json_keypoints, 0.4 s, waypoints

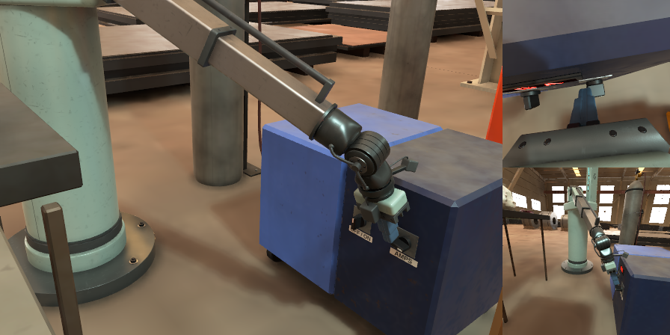R 299 890 354, -23 35 -91, 71 70 9, 0. Camera 1179 703 864, -91 -12 -39, -13 99 2
{"arm": {"points": [326.8, 848.8, 462.6, 291.8, 883.3, 352.7, 305.9, 897.4, 354.4]}}

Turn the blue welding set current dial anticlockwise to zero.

{"arm": {"points": [327.1, 849.3, 446.2, 291.9, 883.8, 336.3, 306.3, 898.0, 338.1]}}
